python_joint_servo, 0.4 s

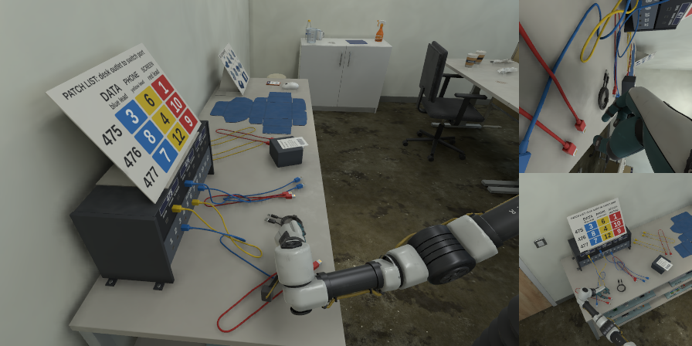R joints 42 12 46 -45 -106 44, 448 -470 57, -70 -18 -69, 25 -97 0, 14, tips 15 27 124, 15 67 125, 6 44 74, -10 40 66, -21 39 59. Torso joints 376. Base. Camera 739 -17 683, -28 -76 -58, -94 35 0
arm.servo_j([0.741, 0.209, 0.810, -0.789, -1.858, 0.765])
arm.gripper.move(0.014)
arm.move_thumb(0.015, 0.027, 0.124)
arm.move_index(0.015, 0.067, 0.125)
arm.move_middle(0.006, 0.044, 0.074)
arm.move_ring(-0.010, 0.040, 0.066)
arm.move_little(-0.021, 0.039, 0.059)
torso.move(0.376)
base.move(0.000, 0.000, 0.000)

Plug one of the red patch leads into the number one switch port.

arm.servo_j([0.705, 0.210, 0.804, -0.779, -1.822, 0.799])
arm.move_little(-0.021, 0.038, 0.059)
